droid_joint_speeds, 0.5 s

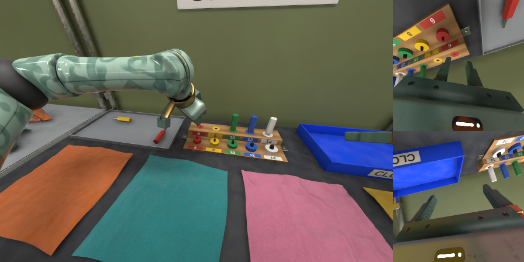R joints 137 73 -96 119 -116 59 -162, 645 -274 131, 74 34 -58, -37 93 8, 110. L joints 138 43 -98 112 103 -93 71, 654 175 87, 58 0 -82, 39 88 27, 36. Torso joints 76. Base. Head 20 36. Camera 287 30 316, 76 28 -58, 34 -94 0

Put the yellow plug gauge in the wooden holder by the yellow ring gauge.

[0.00, 0.00, 0.00, 0.00, 0.00, 0.00, 0.00, 0.00, 0.03, 0.11, -0.04, -0.32, 0.49, -0.35, -0.77, 0.67, 0.000, 0.000, 0.000, 0.000, 0.00, 0.00]
